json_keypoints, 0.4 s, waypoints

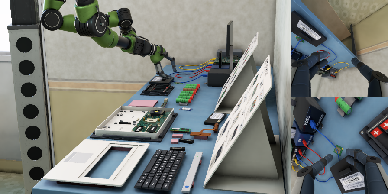R 538 138 59, 57 5 -82, -73 -44 -53, 32, tips 0 -25 145, 12 24 146, -12 24 147. L 421 331 136, 52 16 -84, -37 93 -5, 59, tips 0 39 146, 12 -37 147, -12 -37 147. Base. Camera 54 -1939 503, 16 95 -26, 98 -18 -3
{"right": {"points": [470.2, 131.8, 157.6, 557.1, 149.4, 72.7, 519.2, 126.6, 45.1], "thumb": [0.0, -25.4, 145.5], "index": [11.5, 24.0, 146.4], "middle": [-11.5, 23.8, 146.7]}, "left": {"points": [358.2, 310.7, 236.6, 406.2, 367.2, 134.2, 435.1, 293.8, 137.8], "thumb": [0.0, 39.0, 145.5], "index": [11.5, -37.1, 146.9], "middle": [-11.5, -37.1, 146.9]}, "base": [0.0, 0.0, 0.000]}

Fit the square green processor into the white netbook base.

{"right": {"points": [473.0, 153.6, 152.7, 559.3, 171.1, 67.2, 523.7, 143.4, 41.4], "thumb": [0.0, -25.0, 145.1], "index": [11.5, 24.3, 146.5], "middle": [-11.5, 24.2, 146.8]}, "left": {"points": [358.0, 310.5, 236.6, 405.9, 367.3, 134.3, 435.0, 293.4, 137.8], "thumb": [0.0, 39.7, 145.4], "index": [11.5, -37.5, 146.9], "middle": [-11.5, -37.5, 146.9]}}
